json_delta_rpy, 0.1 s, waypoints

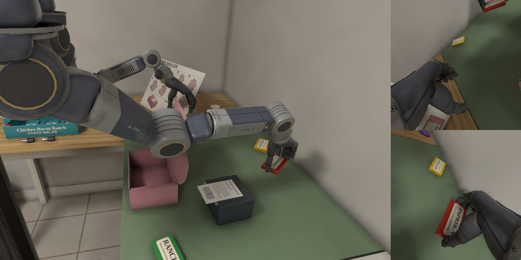R 713 -97 93, 1 0 -100, 89 46 0, 91, tips 15 -5 124, 21 100 125, 4 101 125, -13 100 122, -27 95 107. L 517 280 163, 0 0 -100, -95 32 0, 68, tips 14 -5 125, 21 -89 125, 4 -88 125, -12 -89 122, -27 -89 109. Base. Camera 160 -604 554, 39 80 -45, 91 -42 4

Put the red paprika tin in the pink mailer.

{"right": {"position": {"x": 0.0, "y": -0.3, "z": 2.5}, "rotation": {"roll": -0.4, "pitch": -0.2, "yaw": 0.3}, "grip": 0.79, "thumb": {"thumb_x": -0.1, "thumb_y": 19.0, "thumb_z": 2.0}, "index": {"index_x": -0.2, "index_y": -9.5, "index_z": 1.9}, "middle": {"middle_x": 0.0, "middle_y": -3.9, "middle_z": 0.1}, "ring": {"ring_x": -0.1, "ring_y": -4.7, "ring_z": 0.2}, "little": {"little_x": -0.4, "little_y": 1.5, "little_z": -0.2}}, "left": {"position": {"x": -0.5, "y": -0.7, "z": 0.4}, "rotation": {"roll": 0.1, "pitch": -0.6, "yaw": -0.2}, "thumb": {"thumb_x": 0.1, "thumb_y": -0.1, "thumb_z": 0.0}, "index": {"index_x": 0.0, "index_y": 0.2, "index_z": -0.2}, "middle": {"middle_x": 0.1, "middle_y": -0.7, "middle_z": -0.3}, "ring": {"ring_x": 0.0, "ring_y": -0.2, "ring_z": 0.0}, "little": {"little_x": -0.1, "little_y": -0.7, "little_z": 0.0}}, "base": {"forward": -0.6, "left": -0.5, "turn_left": 0.0}}
